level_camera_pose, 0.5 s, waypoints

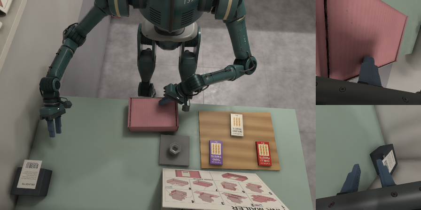R -439 944 257, 0 58 -81, -16 -80 -58, 36. L 20 980 413, -66 74 -11, -75 -65 11, 0. Base. Camera 1063, 0 93 38, 100 0 0
R390736314500558419484420442036 L505745353434574489425435511000 B500500500

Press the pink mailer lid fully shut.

R371735299474549417497413450036 L505746354435575490424436510000
